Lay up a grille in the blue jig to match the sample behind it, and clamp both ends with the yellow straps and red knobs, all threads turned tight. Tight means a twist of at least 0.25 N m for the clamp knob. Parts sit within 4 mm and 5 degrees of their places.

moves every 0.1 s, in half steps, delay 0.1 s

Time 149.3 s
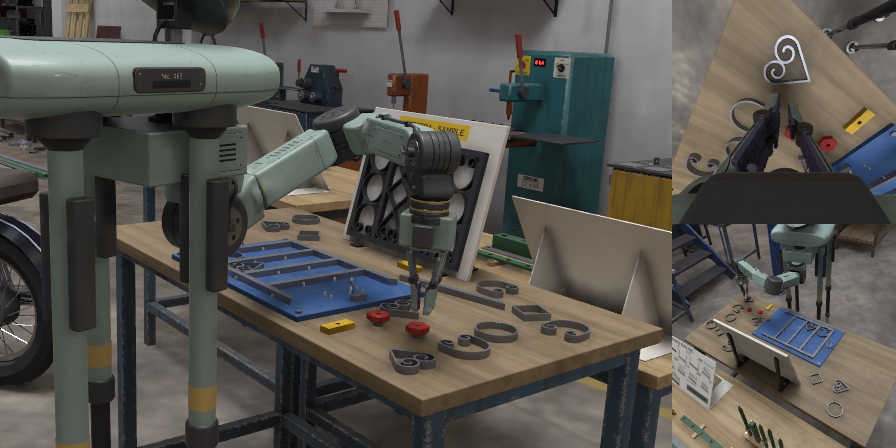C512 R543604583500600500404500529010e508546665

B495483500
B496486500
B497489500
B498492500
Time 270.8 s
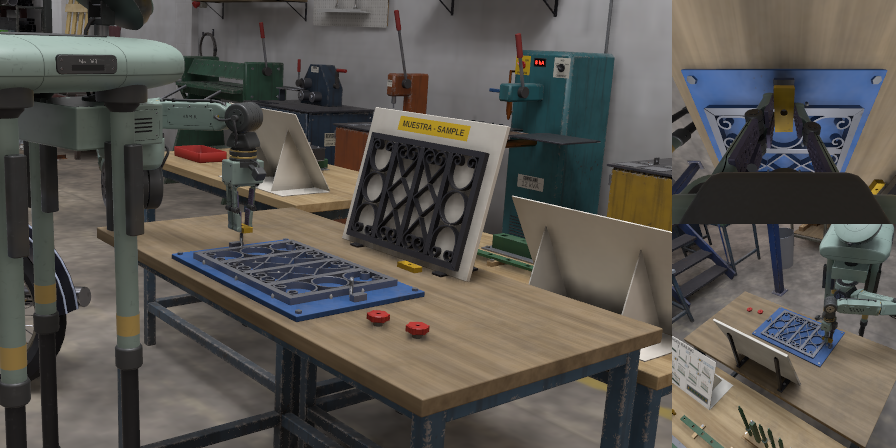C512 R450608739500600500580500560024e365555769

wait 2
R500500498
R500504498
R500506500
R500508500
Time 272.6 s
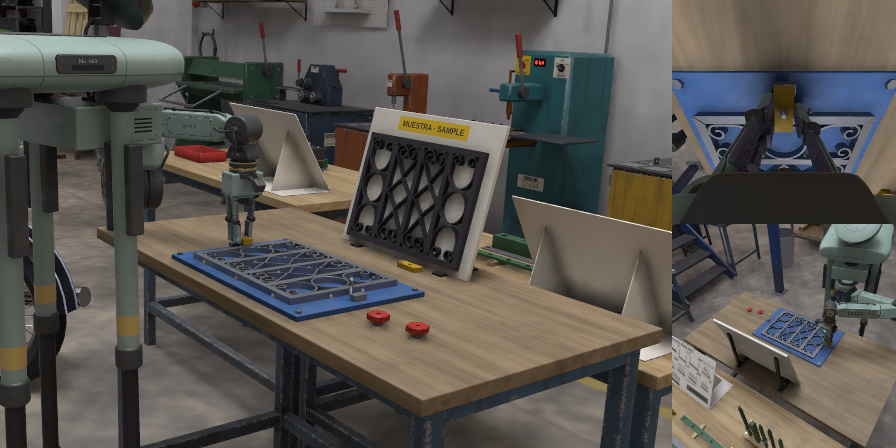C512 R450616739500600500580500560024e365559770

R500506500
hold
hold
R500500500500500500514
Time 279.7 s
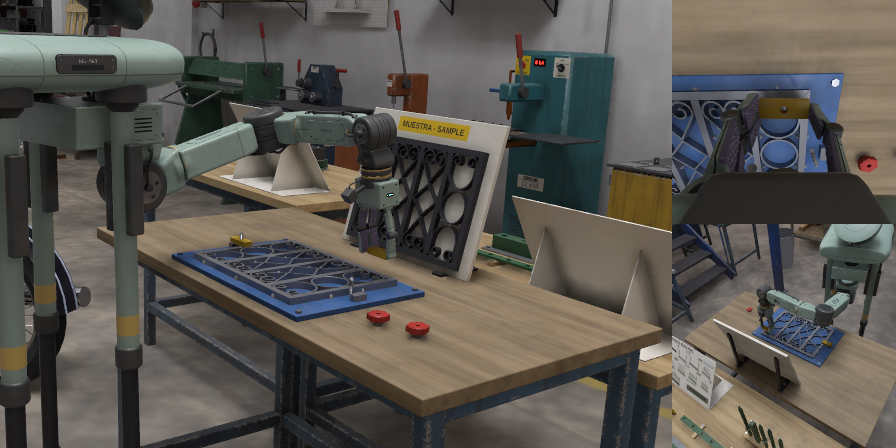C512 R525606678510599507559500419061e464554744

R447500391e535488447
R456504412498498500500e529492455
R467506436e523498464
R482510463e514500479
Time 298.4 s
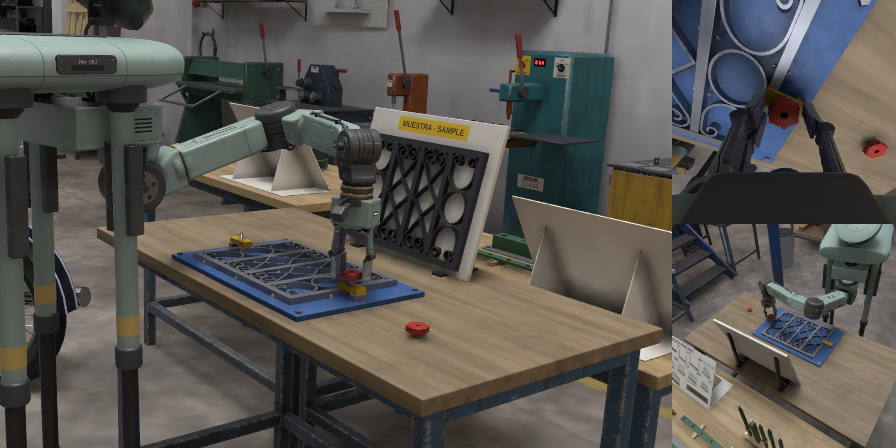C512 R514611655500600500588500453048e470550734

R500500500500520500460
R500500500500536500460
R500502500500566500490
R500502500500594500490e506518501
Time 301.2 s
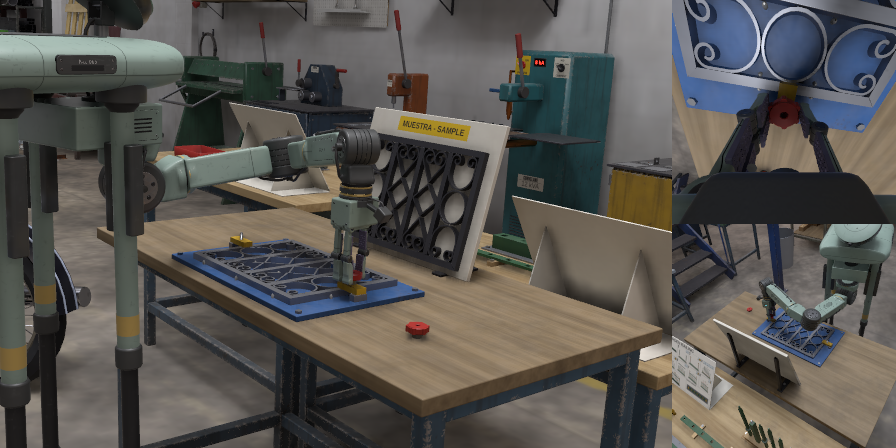C512 R514612655500600500577500564037e475569734

R502500500500524500500
hold
hold
R502500500500496500511
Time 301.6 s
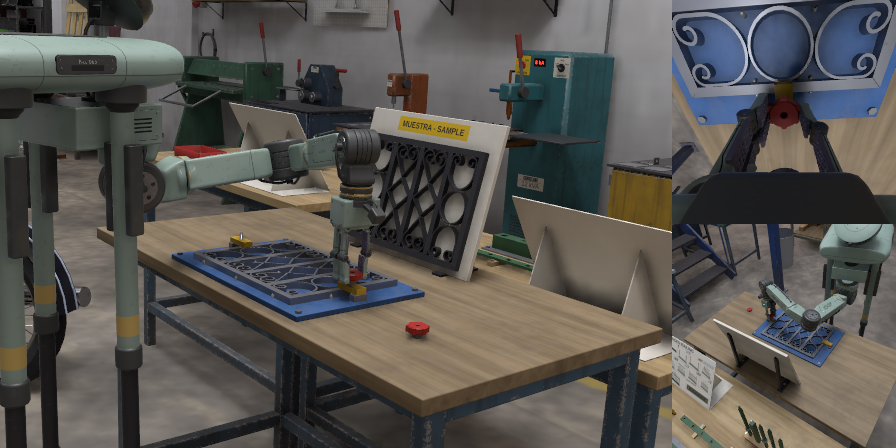C512 R514612655500600500583500555037e475570734

R502500500500492500500e500488498
R500500500500480500500
R500500500500464500500
R500500500500434500500
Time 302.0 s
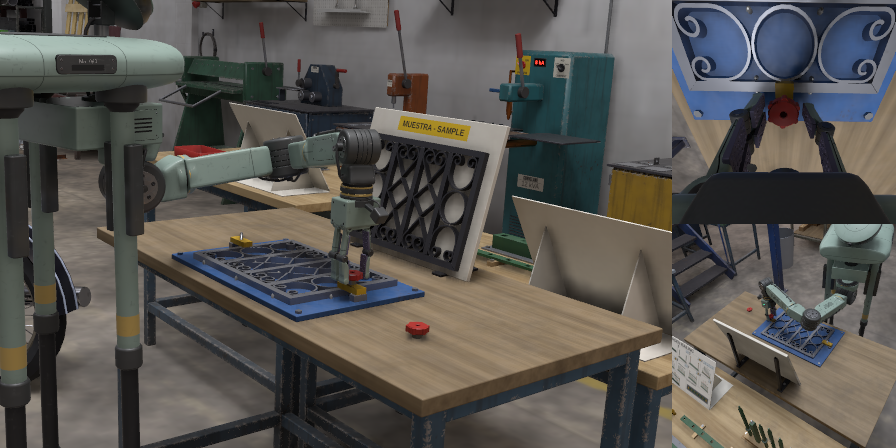C512 R514612655500600500574500567048e475568734

R500500500500406500500e498482498
R500500500500392500500
R500500500500390500500
R500500500500390500500e496480501
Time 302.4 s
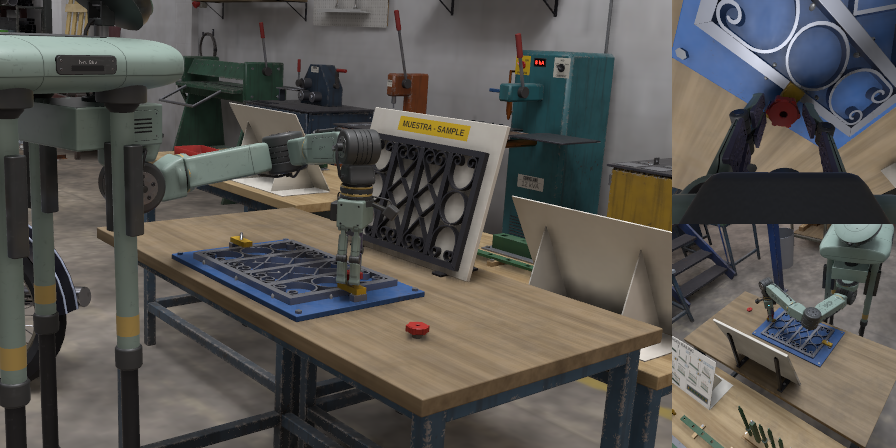C512 R514612655500600499507501600048e474566735

R500500500502392500500
R500498500500390500500e494476501
R500500500500390500500
R500500502500392500500e494480501
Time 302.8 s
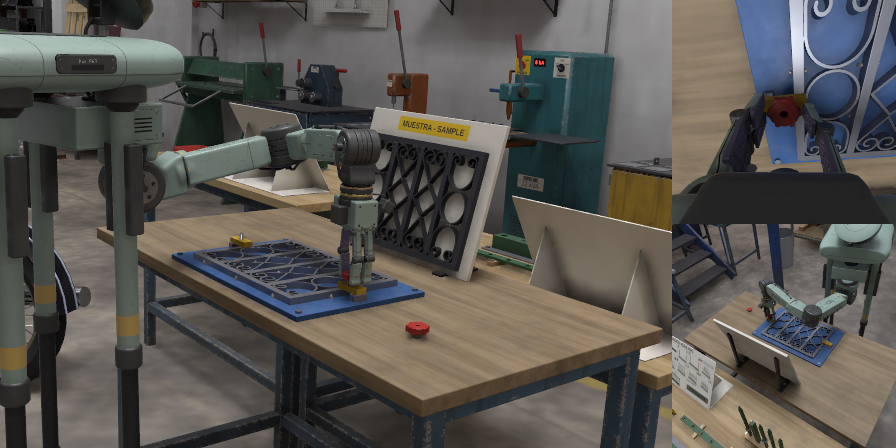C512 R514612655500600500432500573048e473561735

R500500500500392500500
R500500500500392500500e494476499
R500500500500390500500
R500500500500392500500e491470498
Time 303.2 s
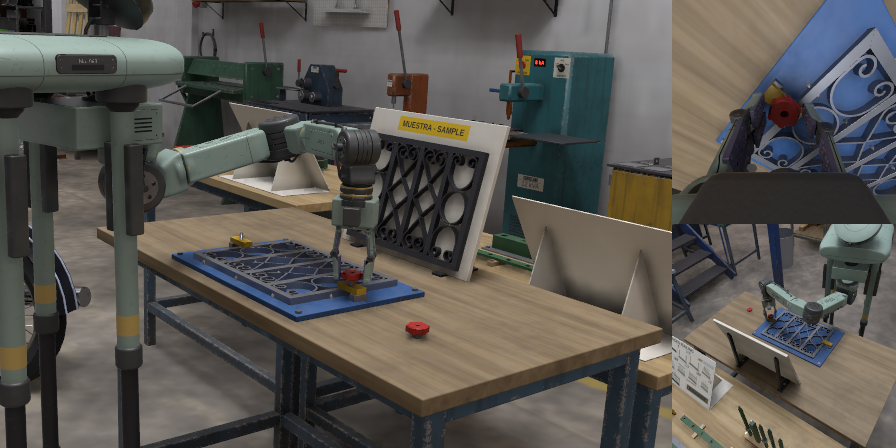C512 R514612655500600500400500500048e472556734

R500500500500392500500
R500498500500390500500e491470496
R500498500500390500500e496486499
R500500500500392500500e502504500
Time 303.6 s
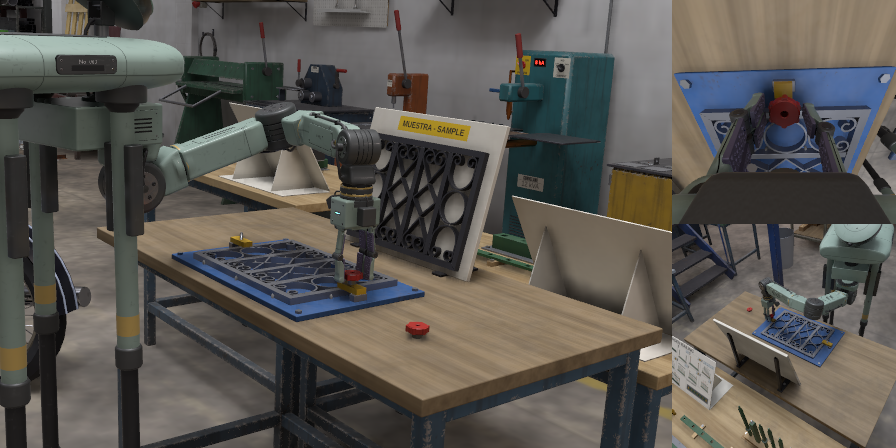C512 R514612655500600500432500426048e470550734

R500502500500392500500
R500500500500392500500e500500500
R500498500500392500500e502504500
R500500500500392500500
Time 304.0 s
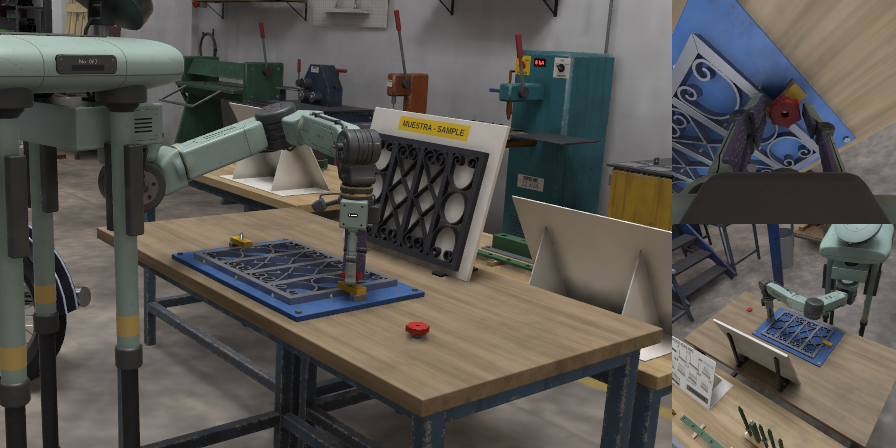C512 R514612655500600500507500400048e470551734

R500502500500392500500e502504500
R500500500500390500500
R500500500500396500500
R500500500502420500500
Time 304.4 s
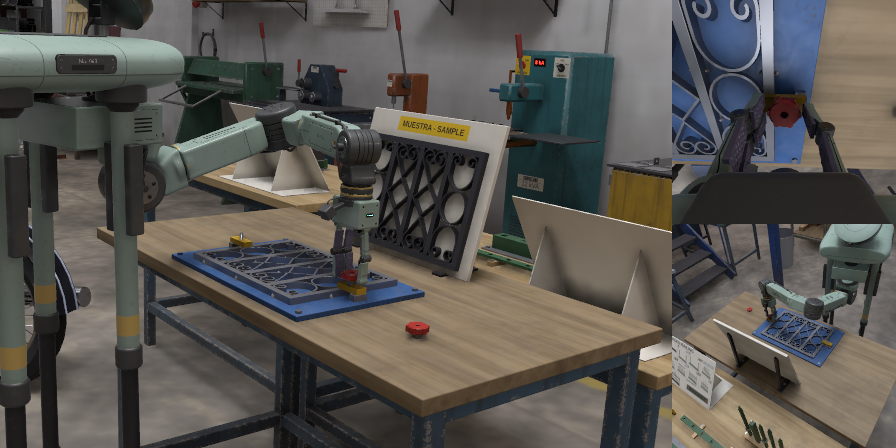C512 R514612655500600500577500436048e470550734

R500500500500452500500e500504502
R500500500500476500500
R500500500500492500500
hold
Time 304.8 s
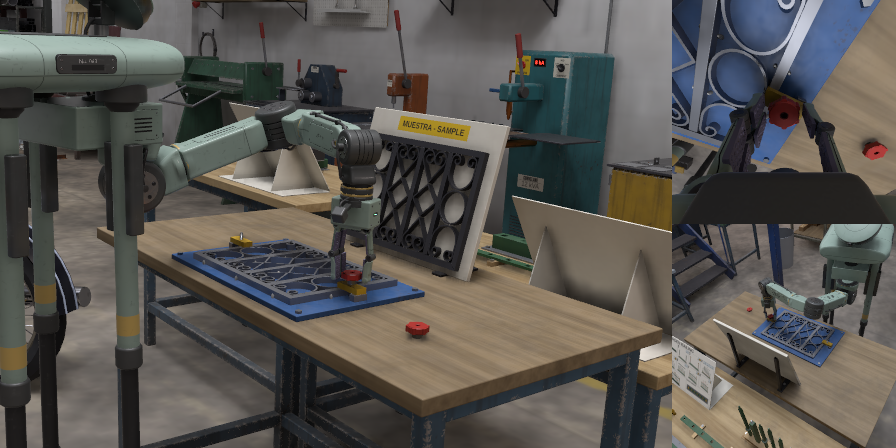C512 R514612655500600500590500456048e470550734

hold
R500500500500504500460
R500500500500508500460
R500500500500520500460
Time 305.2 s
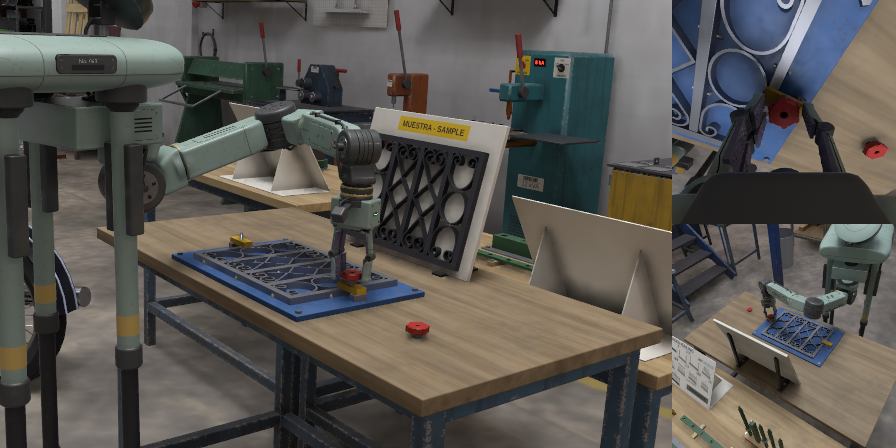C512 R514612654500600500588500453042e470550734

R500502500500536500460
R500502500500566500490
R500502500500594500490e505524505
R500502500500608500490
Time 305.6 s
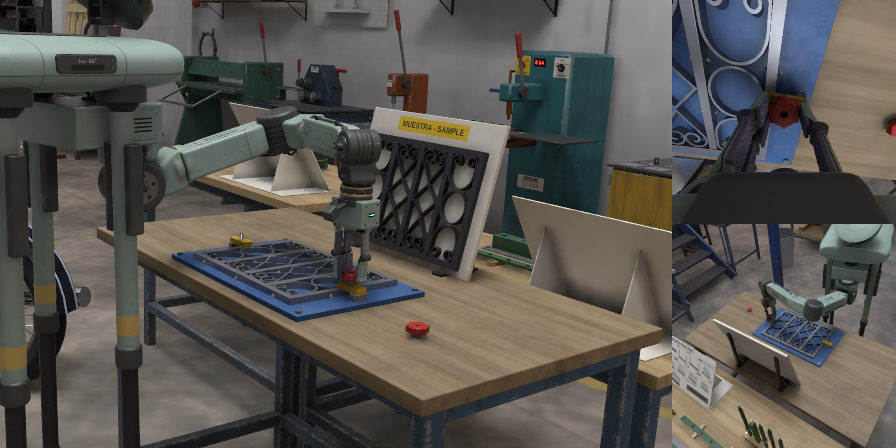C512 R514612654500600500557500418037e471554734

R500502500500608500500
R500502500500610500500e505524503
R500502500500610500500
R500500502500610500500e504520501
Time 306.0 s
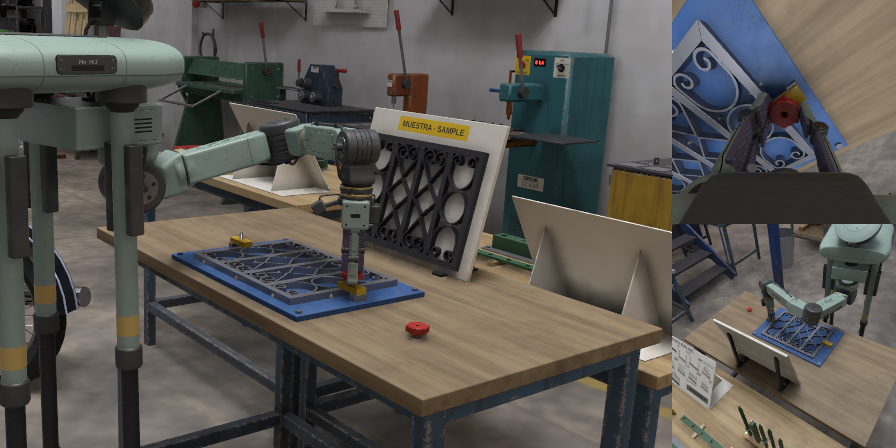C512 R514612654500600500479500402037e473560734

R500500502500608500500
R500500502500610500500e504520501
R500500502500610502500
R500500502500612502500e504516499
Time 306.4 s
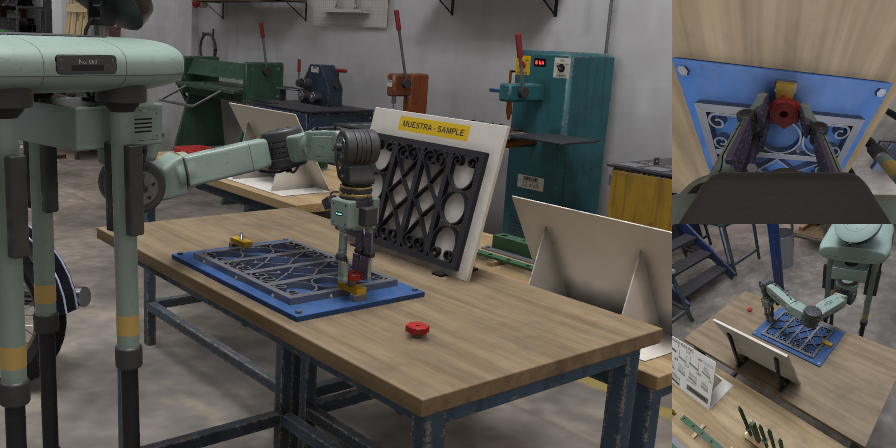C512 R514612654500600500414500449037e474565734

R500500502500608500500
R500500502500608500500e503514497
R500500502500610500500
R500500502500610500500e498488500
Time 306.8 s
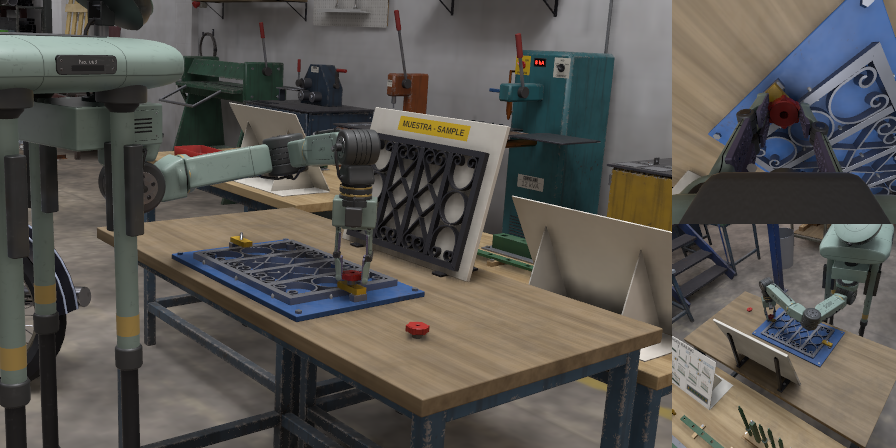C512 R514612654500600499404501528037e474568734

R500500502500608500500e496478501
R500500502500610500500
R500500502500610500500e503512497
R500500502500610500500
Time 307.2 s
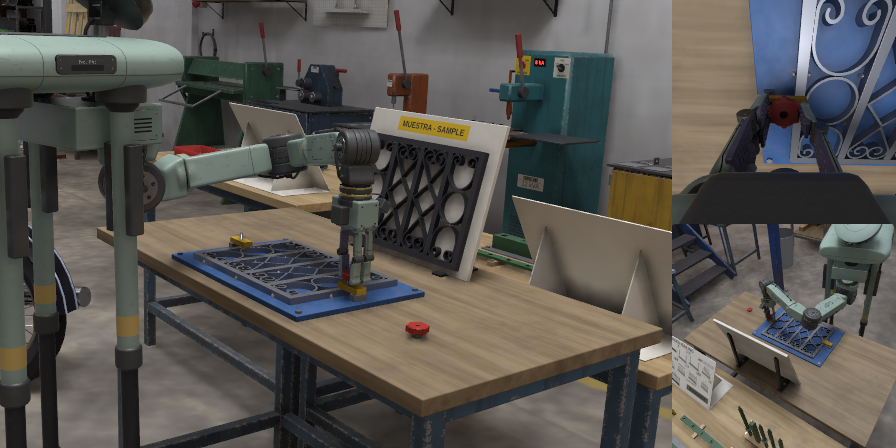C512 R514612654500600499455501589037e474567735

R502500502500610500500e498488500
R502500502500610500500e496480501
R502500502500608500500
R502500502500610500500e503512497
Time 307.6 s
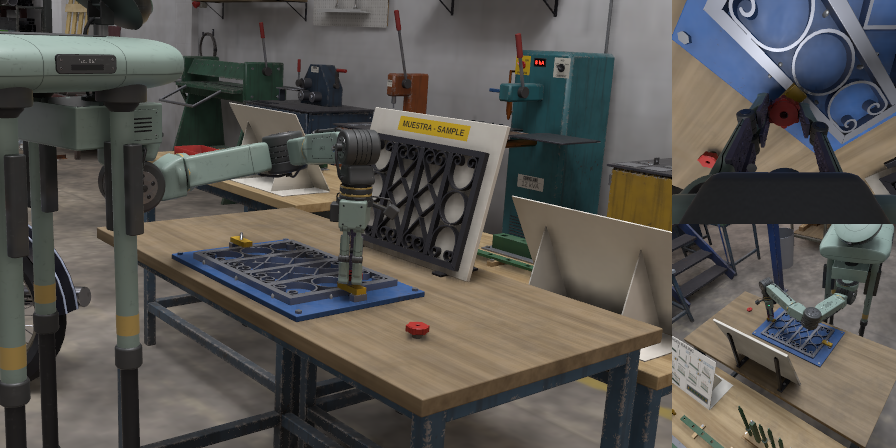C512 R514612654500600499535501594037e474567735

R500500500500604500500
R500500500500578500500
R500500500500550500500e502502498
R500500500500524500500
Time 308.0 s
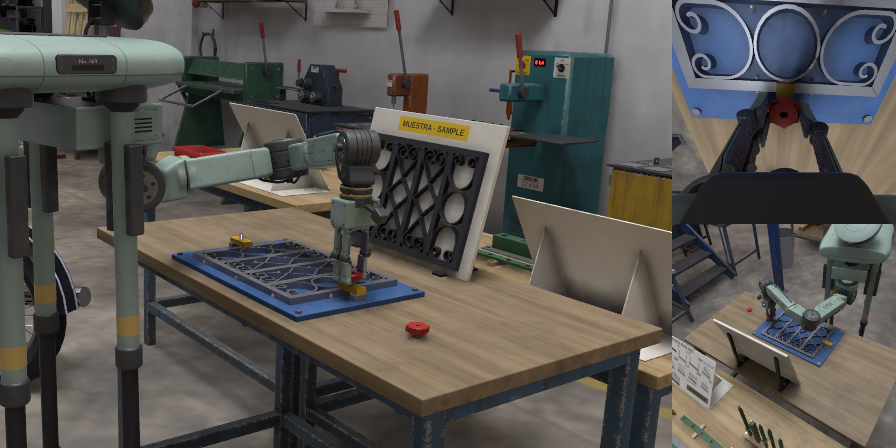C512 R514612655500600500582500558037e475569734

hold
hold
R500500500500498500511
R500500500500492500500
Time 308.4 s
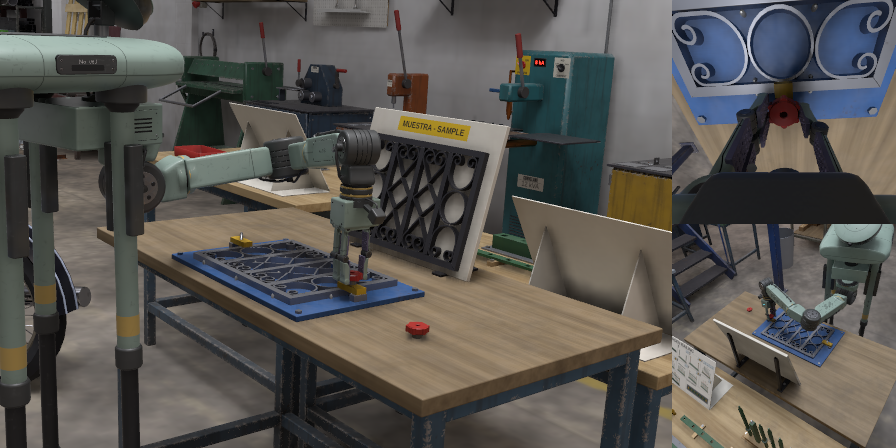C512 R514612655500600500583500556039e475569734

R500500500500480500500
R500500500500464500500
R500500500500434500500e498490500
R500500500500406500500
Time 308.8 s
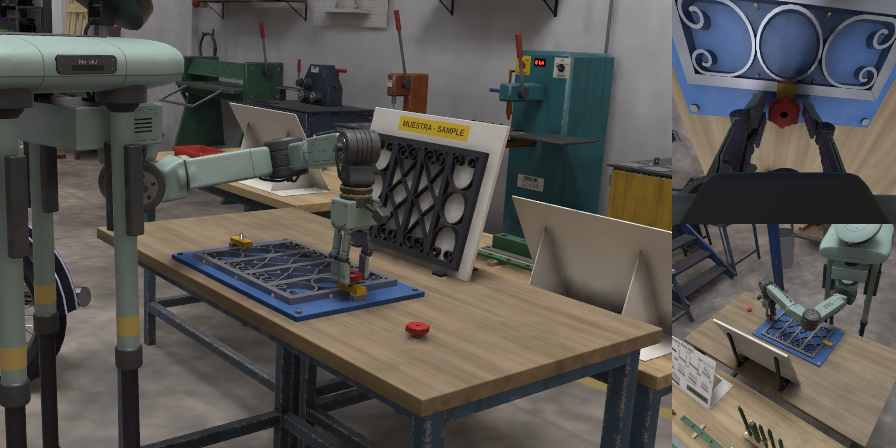C512 R514612654500600500563500578048e474568734

R500500500500394500500e496480501
R500500500500390500500
R500500500500392500500
R500500502500392500500e496482501
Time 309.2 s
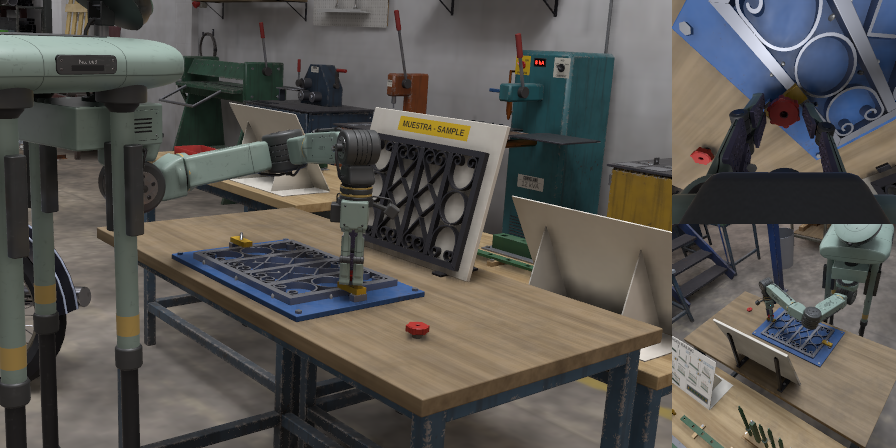C512 R514612654500600500487500599048e474565735

R500500502500392500500
R500500500500392500500e496478499
R500500500500390500500
R500500500500390500500e494474499
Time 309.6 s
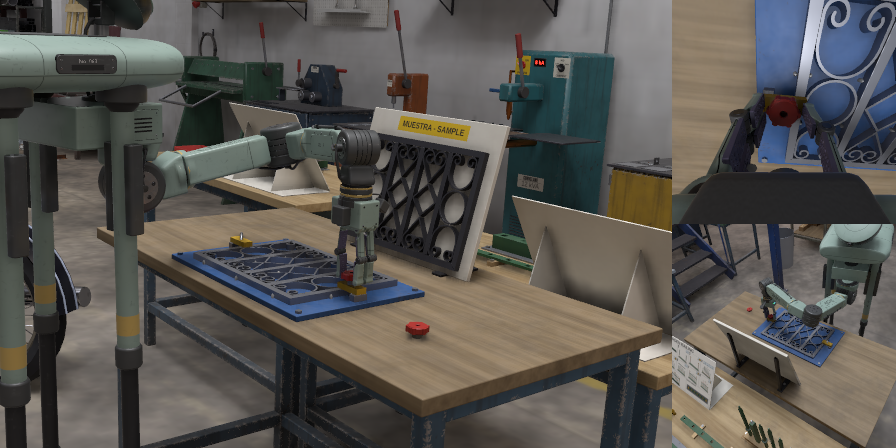C512 R514612655500600500418500558048e473560735

R500500500500392500500
R500498500500392500500e493472497
R500500500500392500500
R500500500500392500500e493472495
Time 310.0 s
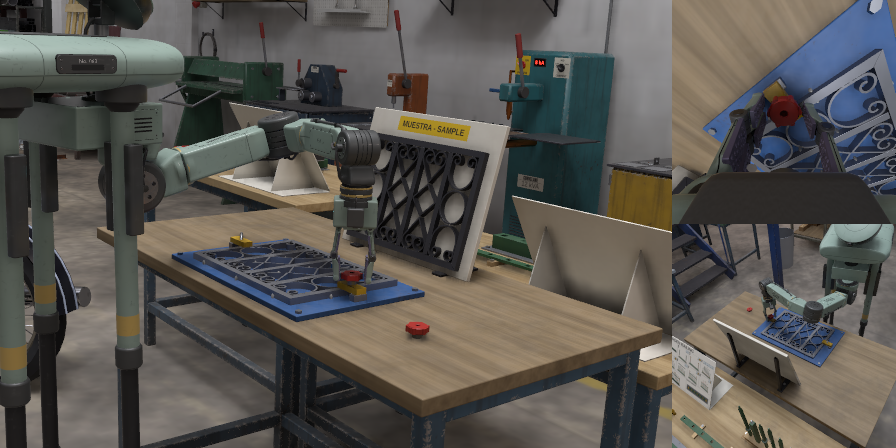C512 R514612655500600500402500480048e471554734

R500500500500392500500
R500498500500390500500
R500500500500390500500e500500500
R500500500500390500500
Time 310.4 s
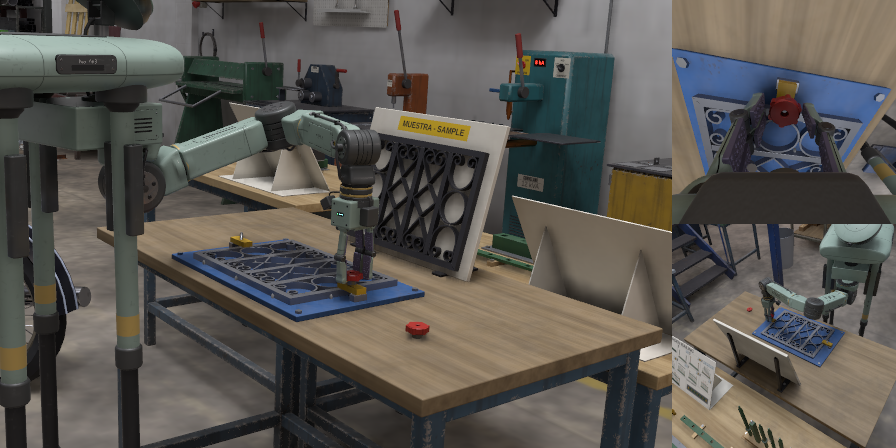C512 R514612655500600500448500415048e470551734

R500500500500390500500e500500500
R500500500500392500500e502508502
R500500498500392498500
R502500500500392500500e500498500
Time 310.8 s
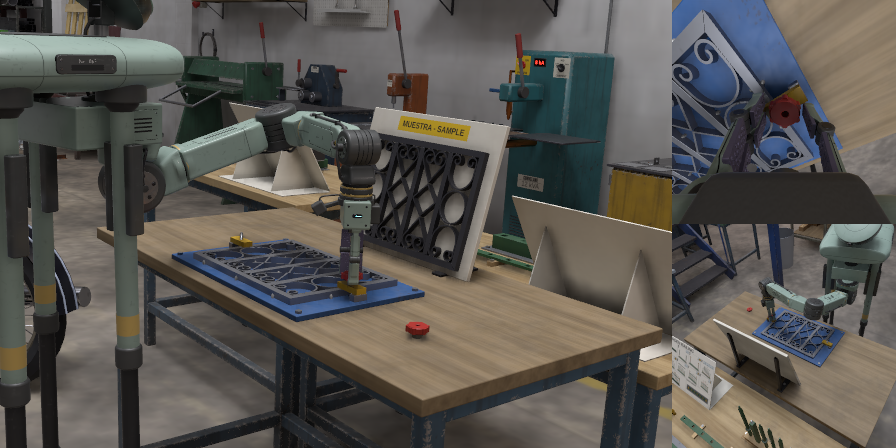C512 R514612655500600500527500404048e470551734

R500500500500390500500e500502500
R500500500500398500500
R500500500500422500500
R500500500500450500500e500498500
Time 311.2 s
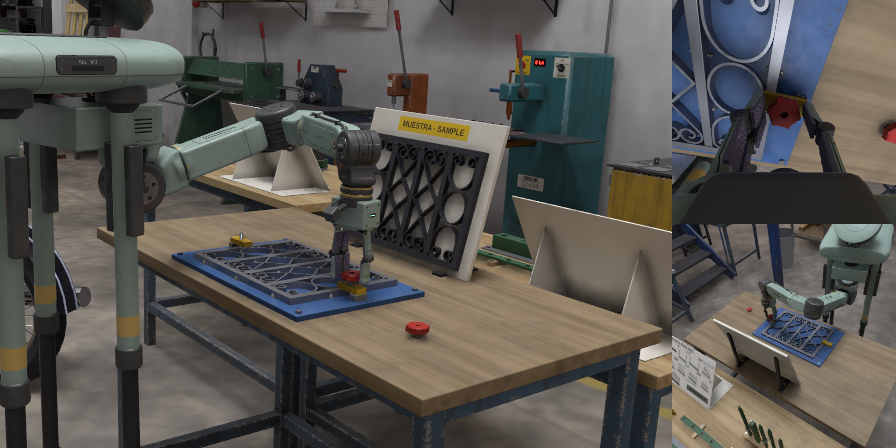C512 R514612655500600500585500447048e470550734

R500500500500478500500
hold
hold
R500500500500502500460
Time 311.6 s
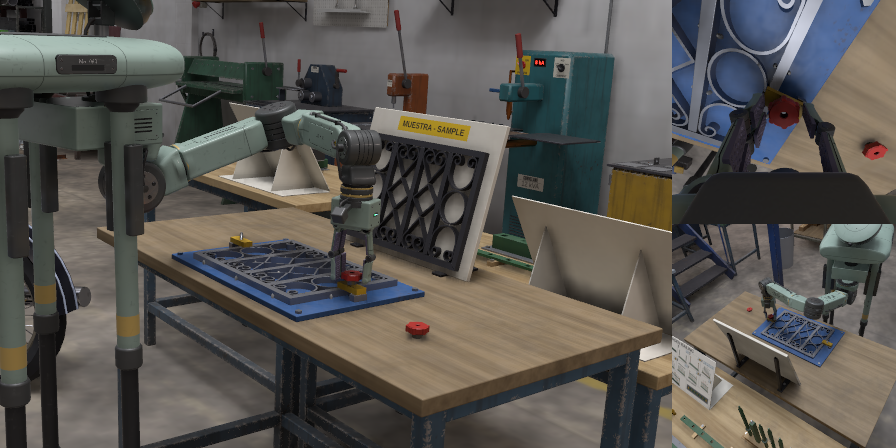C512 R514612655500600500589500455048e470550734

R500500500500508500460
R500500500500520500460
R500502500500536500460
R500502500500566500490
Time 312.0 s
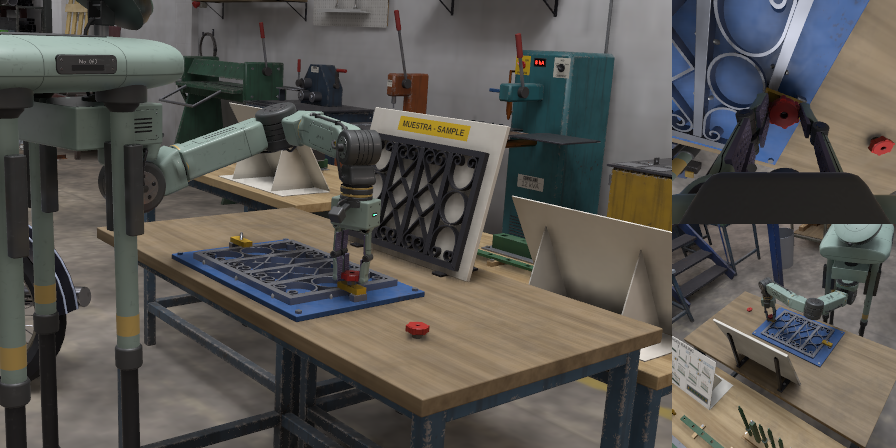C512 R514612655500600500582500442038e471552734

R500502500500594500490
R500502500500608500490e507526503
R500500500500612500500
R498500500500608500500e506522501
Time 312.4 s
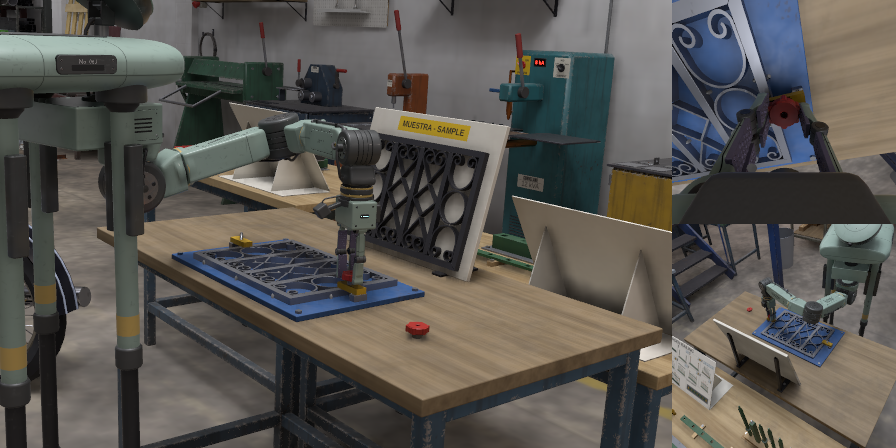C512 R514612654500600500520500402037e472558734

R498500500500608500500
R498500500500608500500e504520501
R498500502500608500500
R498500502500608500500e504518499
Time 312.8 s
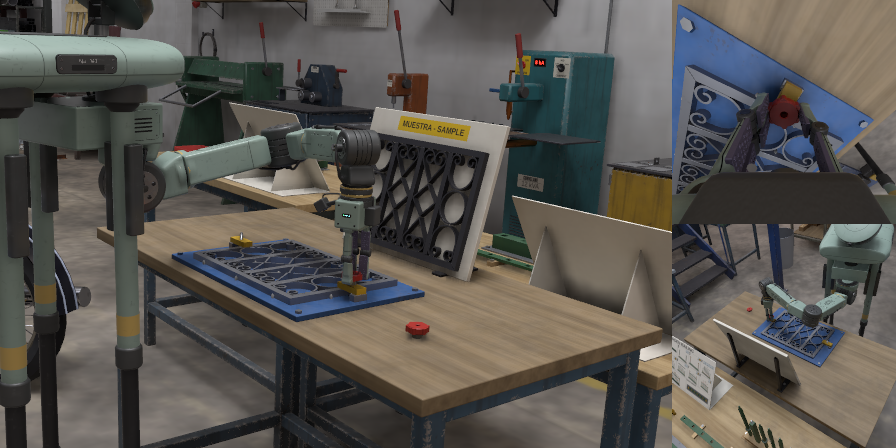C512 R514612654500600500443500418037e473563735

R498500502500612500500
R500500502500610500500e504516499
R500500502502610500500
R500500502502610500500e503512497
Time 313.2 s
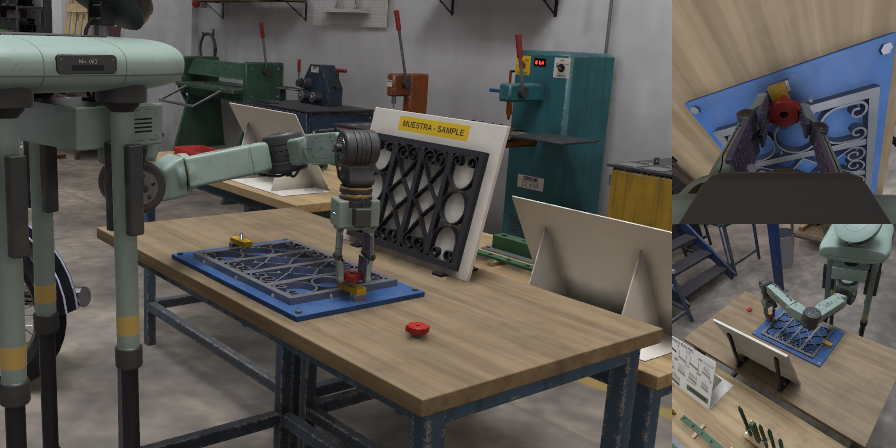C512 R514612654500600500401500487037e474567734

R500500502500610500500
R500500502500608500500e498490500
R500500502500610500500e496478501
R500500502502608500500
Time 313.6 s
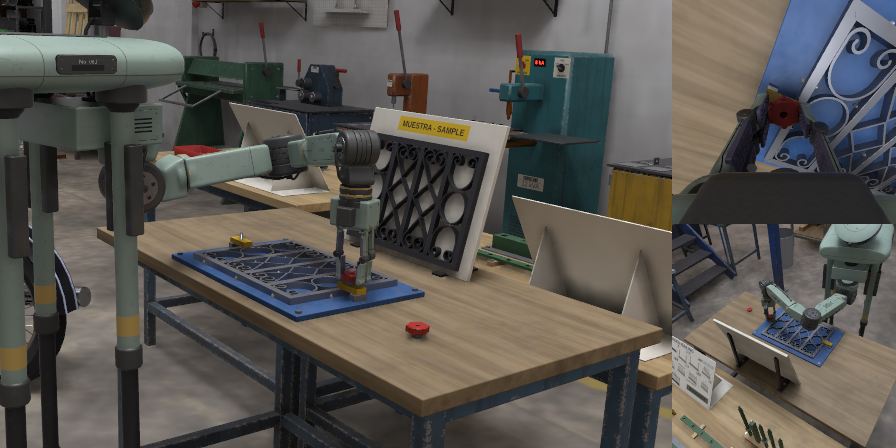C512 R514612654500600499423501564037e474566735

R500500502500610500500e503512497
R502500502500608500500
R502500502500608500500e498488500
R502500502500610500500e496478501
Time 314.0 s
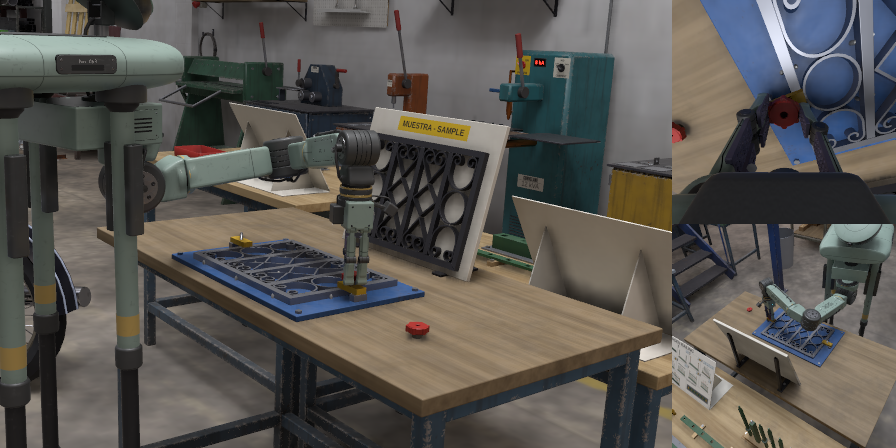C512 R514612654500600500494500600037e474567734

R502500502500610500500
R502500502500610500500e503512497
R502500500500602500500
R502500500500580500500e502510500
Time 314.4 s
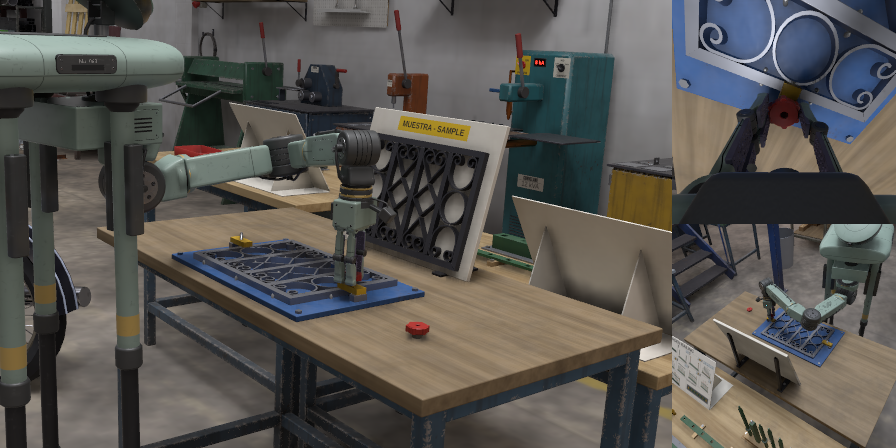C512 R514612655500600500568500573037e475568734

R502500500500550500500
R502500500500524500500
hold
hold
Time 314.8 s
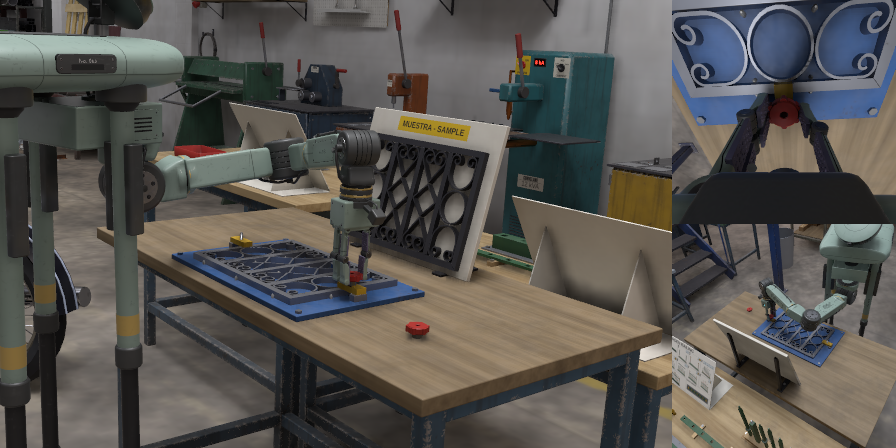C512 R514612655500600500583500555037e475569734

R502500500500496500511
R502500500500490500500
R502500500500480500500
R500500498500464500500e498490500
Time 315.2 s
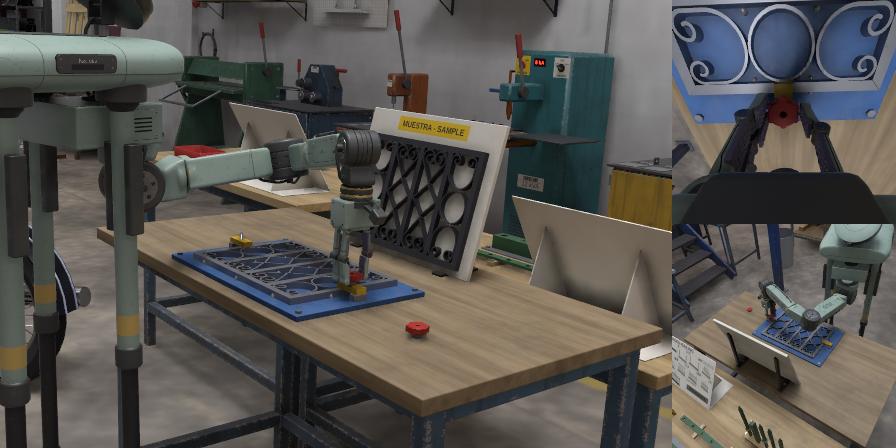C512 R514612655500600500579500561047e475569734

R498500498500434500500
R500500500500406500500e497486503
R500500502500394500500
R500500500500392500500e495480503
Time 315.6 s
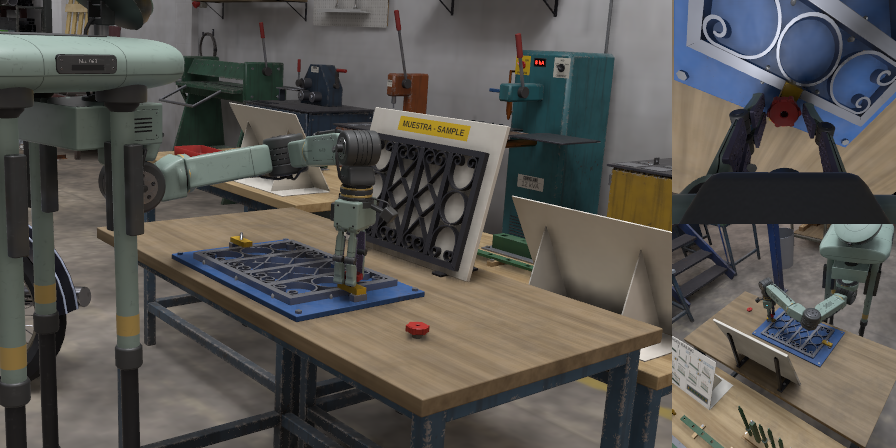C512 R514612655500600500527500596048e474566734

R500500500500392500500
R500500500500390500500e495482503
R500500500500392500500
R500500500500392500500e494478501
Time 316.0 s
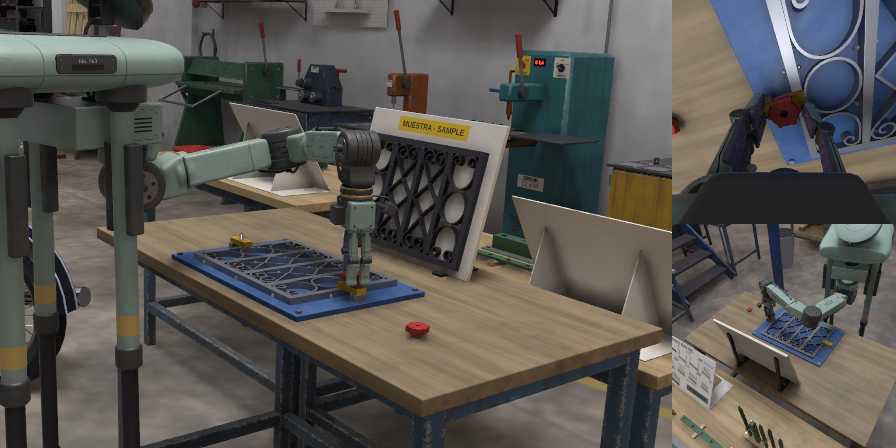C512 R514612654500600500448500586048e473563735

R500500500500390500500
R500500502500390500500e494474499
R500500500500390500500
R500498500500392500500e493474497
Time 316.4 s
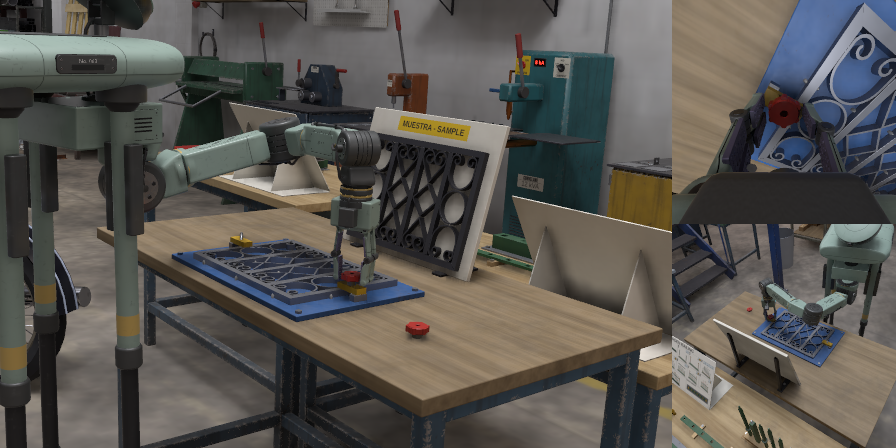C512 R514612655500600500402500520048e472557735

R500500500500392500500
R500500500500392500500e493472495
R500500500500390500500
R500498500500390500500
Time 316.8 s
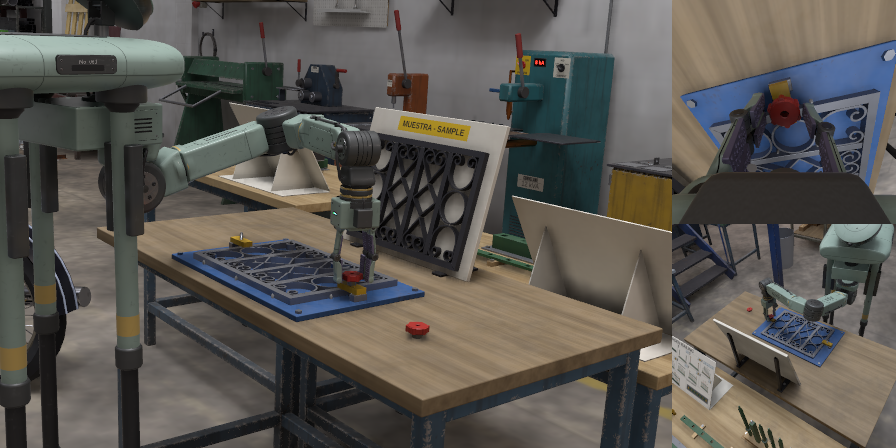C512 R514612655500600500418500442048e470552734

R500500500500392500500e500500500
R500500500500390500500
R500500500500392500500
R500500500500390500500e502504500
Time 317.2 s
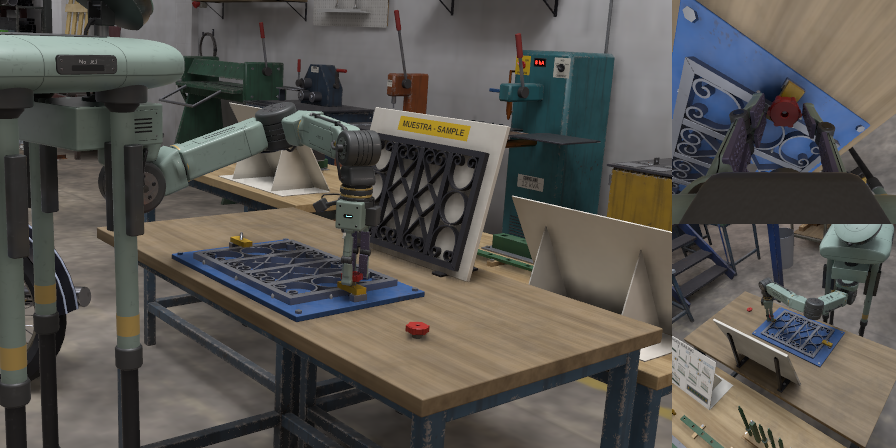C512 R514612655500600500487500401048e470550734

R500500500500392500500
R500500500500390500500e502504500
R500500500500392500500e502508502
R500500500500396500500
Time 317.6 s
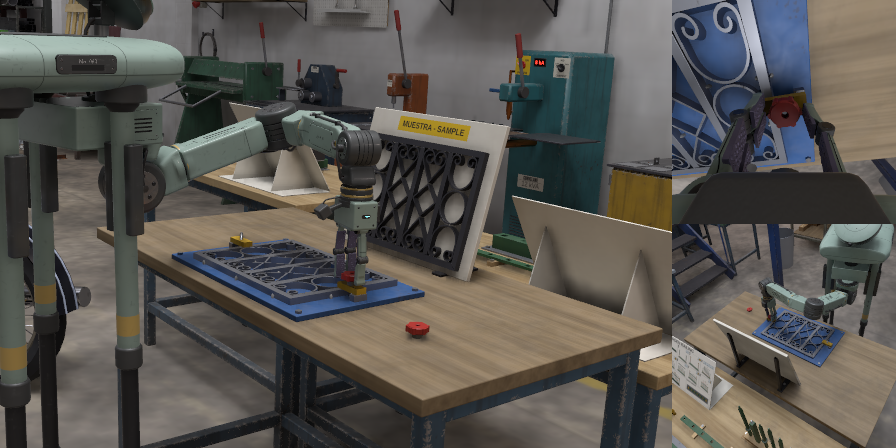C512 R514612654500600500564500423048e471551734

R500500500500422500500
R500500500500450500500
R500500500500476500500
hold
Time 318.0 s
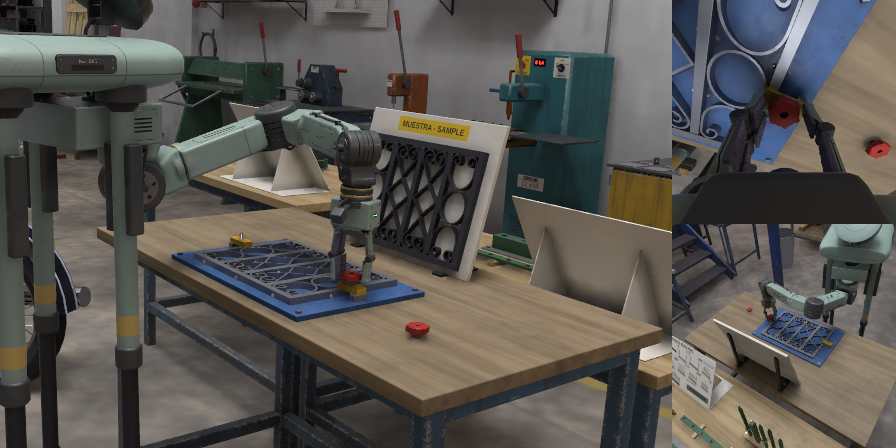C512 R514612655499600500590500455048e470550734

hold
R500500500500504500460
R500500500500508500460
R500500500500520500460e498496500
